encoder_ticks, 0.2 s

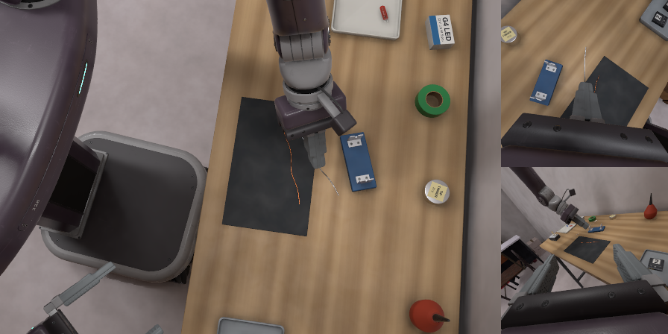R joints 65 12 90 83 -118 -75 -172, 269 -185 987, 58 79 -22, 76 -62 -22, 94. L joints 1 36 48 84 -76 -29 -160, 473 93 890, 30 -47 -83, -84 -54 -1, 0. Torso joints 798. Camera 414 -114 1633, -5 22 -97, 97 24 0
2788,2183,3076,2997,711,1198,86,94,2065,2456,2592,3009,1178,1716,231,0,798

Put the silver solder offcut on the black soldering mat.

2787,2183,3076,2997,713,1198,86,94,2047,2427,2684,3013,1231,1687,120,0,798
